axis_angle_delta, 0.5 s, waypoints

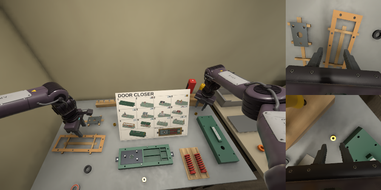R 603 -437 84, 0 0 -100, -71 -71 0, 34. L 479 304 112, 0 0 -100, -100 0 0, 53. Base. Head -5 44. Camera 139 -6 696, 71 -6 -70, -8 -100 0

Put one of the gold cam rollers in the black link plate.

right position: 0.1 0.0 -3.9; rotation: -0.08 -0.99 -0.10 0.5
left position: 1.5 3.4 0.2; rotation: 0.96 -0.27 -0.02 0.3
base: 0.0 0.0 0.0
